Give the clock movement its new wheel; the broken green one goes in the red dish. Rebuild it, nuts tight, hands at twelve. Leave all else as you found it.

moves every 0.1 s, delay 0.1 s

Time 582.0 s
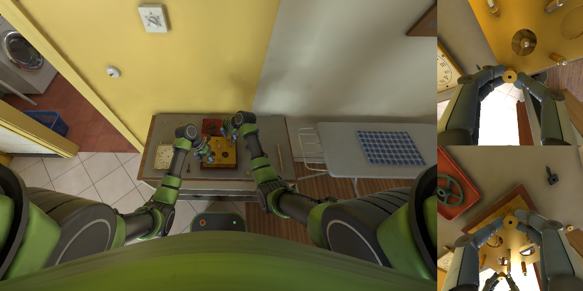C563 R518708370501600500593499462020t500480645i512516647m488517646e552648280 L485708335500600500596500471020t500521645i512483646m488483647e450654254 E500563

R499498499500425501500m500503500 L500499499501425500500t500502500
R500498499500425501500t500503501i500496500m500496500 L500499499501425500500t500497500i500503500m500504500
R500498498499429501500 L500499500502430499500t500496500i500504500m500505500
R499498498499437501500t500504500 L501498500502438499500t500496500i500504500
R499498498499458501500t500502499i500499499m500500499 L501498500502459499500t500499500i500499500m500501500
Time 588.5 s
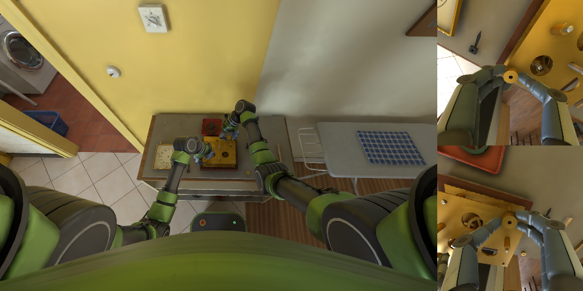C563 R518708370501600501589499545023t500477646i512518647m488517647e550642293 L484708335499600498585502553021t500522645i512484647m488484646e448654243 E500563

R499498498499474501500i500499500 L501498500502474499500t500496499i500503499m500502499
R499498499499506500500t500505498i500496498m500496498 L501499499501506499500t500493497i500506497m500507497
R500499499500535500500t500508497i500493497m500492497 L501499499500535500500t500492497i500507497
R500499500500557500500t500510496i500490497m500489496 L501499499500557500500t500491497i500508497m500509497
R500499499500568500500i500492497 L502499499500568500500i500507498
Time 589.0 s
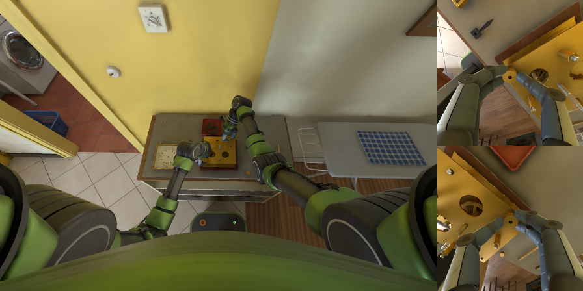C563 R518708369501600500579499561016t500482645i512515646m488515647e549641295 L484708335499600499573501568016t500519644i512487646m488484646e447654241 E500563

R500498499500573501500t500506498i500495499m500493498 L502499498501574499500i500506498
R500498499501575501500i500496499m500494498 L501499498500576498500
R500498499501573501500 L501499498500573498500t500494498i500503499m500505499
R500498500501567501500 L501499498499568499500t500493498i500504499
R499498500501552501500 L500498497499552499500t500494498
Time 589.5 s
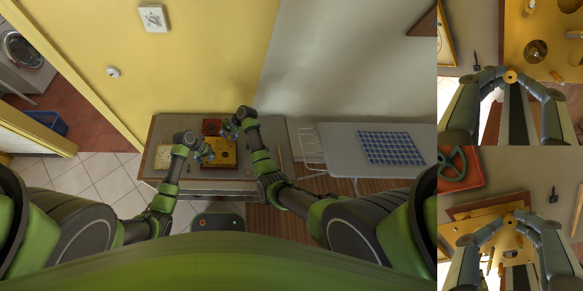C563 R518708370501600499595498468016t500481645i512514646m488514647e552649278 L484708335499600501597501477016t500519644i512487646m488484646e451654255 E500563

Rt500508497i500495498m500493497 L500498498499532499500
R499498500501515501500t500509497i500494498m500492497 L500499498
Rt500507498i500495498m500492497 L500499498t500493498m500507498
Rt500508497i500494497m500491496 Li500506498
Rt500509497i500493497m500490496 Lt500492497i500507497m500509497
